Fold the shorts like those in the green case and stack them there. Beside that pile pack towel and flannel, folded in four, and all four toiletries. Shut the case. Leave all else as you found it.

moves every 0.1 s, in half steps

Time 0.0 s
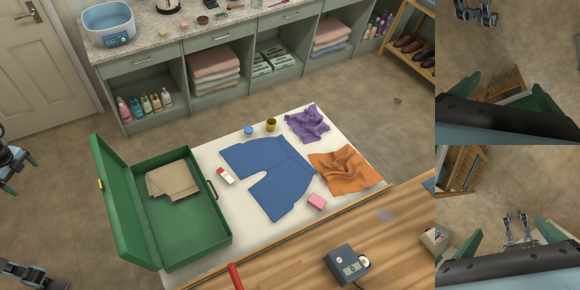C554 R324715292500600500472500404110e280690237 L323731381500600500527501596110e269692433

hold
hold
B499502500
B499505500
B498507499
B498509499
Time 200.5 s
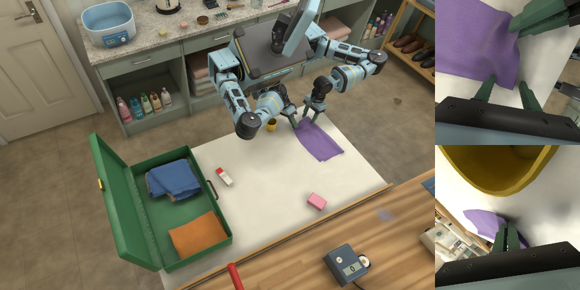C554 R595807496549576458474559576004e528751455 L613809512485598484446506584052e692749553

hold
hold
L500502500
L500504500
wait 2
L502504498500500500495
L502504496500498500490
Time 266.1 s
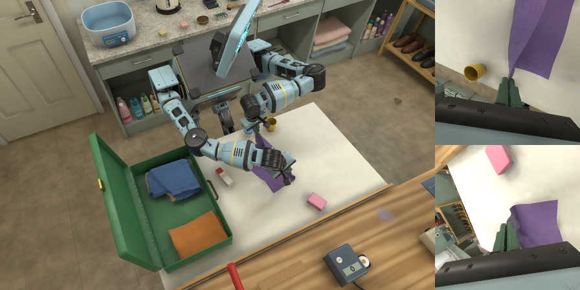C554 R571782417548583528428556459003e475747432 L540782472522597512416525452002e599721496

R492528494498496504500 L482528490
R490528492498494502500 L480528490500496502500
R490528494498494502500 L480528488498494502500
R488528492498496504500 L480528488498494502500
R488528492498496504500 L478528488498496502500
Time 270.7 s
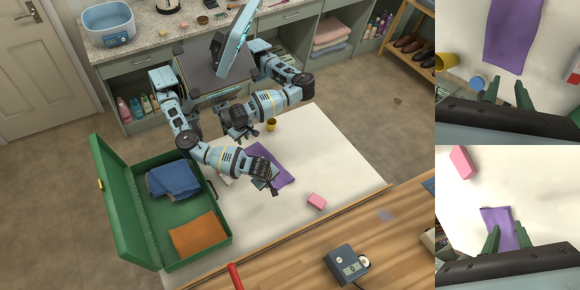C554 R550786403530593522426537445032e466745427 L523787462514598510421517442032e587725486

R506500510500514504504 L514492512500502502507
R510500518502528508508 L528486524500502504515
R512500520502532508500 L532482530500504506500
R510502520502532508504 L530484530500504504508
R508502520502532508500 L530486528500504504500
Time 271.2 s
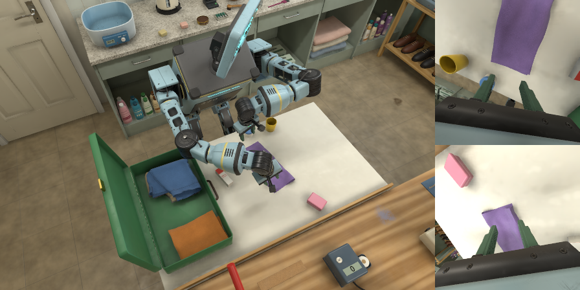C554 R552786408529594517413533463044e465744427 L529784468511599509419515444054e595724492

R508502520500532508504 L530486528500504504507
R508504522500530508500 L530486528500504504500
R506504522502530508504 L530488526500504502508
R504506522502532510500 L530490526500504502500
R502508524502532510504 L528492526500504504507
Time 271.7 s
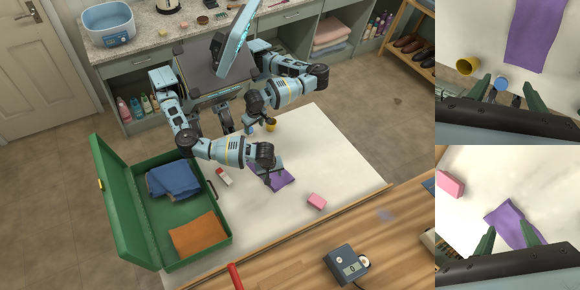C554 R553787413525596509404526491052e466742427 L538780475508599508416512447069e605723500

R502508524502532508500 L528492526500504504500
R502508524502532508500 L528494526500504504504
R500508524502532508500 L526494526500504504500
R500510526502530508500 L526496524500504504500
R498512524502530510500 L526496524
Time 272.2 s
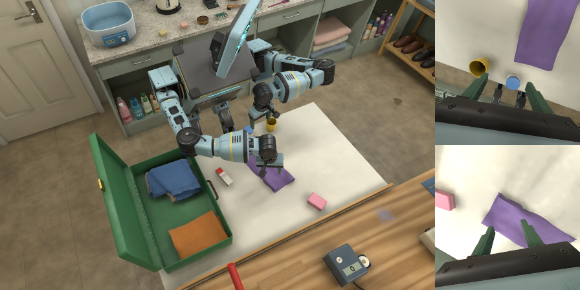C554 R554790420520598504404518521056e467741428 L545779482505600508414508450080e613725510

R498512524502532510503 L526498524500504502500
R496512526502532508500 L526498522498504504500
R494514528502532508500 L526500524500504504500e526506540
R494516528502532510500 L526502524500504504500e522504540
R494514528502530510500 L524502522500504504500
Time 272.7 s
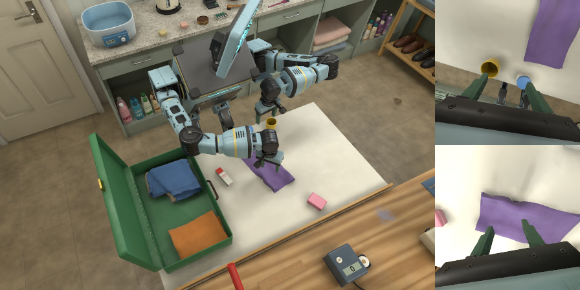C554 R553794427512599501414510549059e469741429 L552778488502600507412505453080e620726520

R492516528502530508500 L524504522500504504500
R490516528500532508500 L524506522500504504500
R490518530502532508500 L522506520500504504500
R490518530502532508500 L522506520500504502500
R488520530502532510500 L522508520500504502500
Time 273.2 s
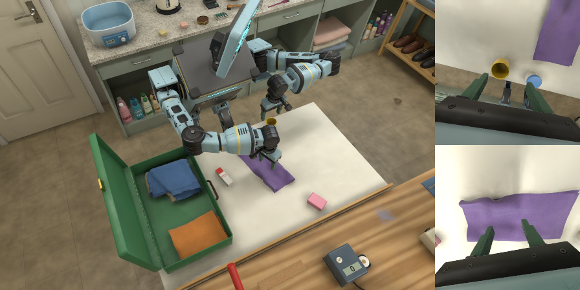C554 R550798435504600500432503573059e471741430 L558780494498600507410501456080e626730531

R488518528502528510500 L520508518498504504500
R494512518500518506500 L514506512
R498504506
hold
hold
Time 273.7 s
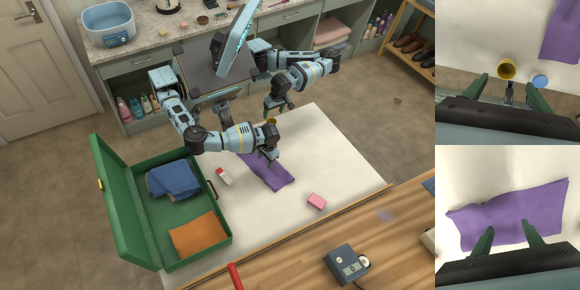C554 R549801439500600499442500582059e472742431 L561781497497600506409499458080e628732537

R502510500
R502520498
R502524498502502500500
R504524496
R504524498e504506502
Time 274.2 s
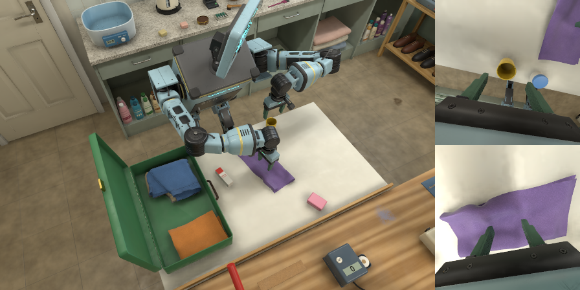C554 R549805438500600500443499582059e473745431 L561781496497600506409499458080e628732536

R502522498
R502512498
hold
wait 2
R500502500
R500504500
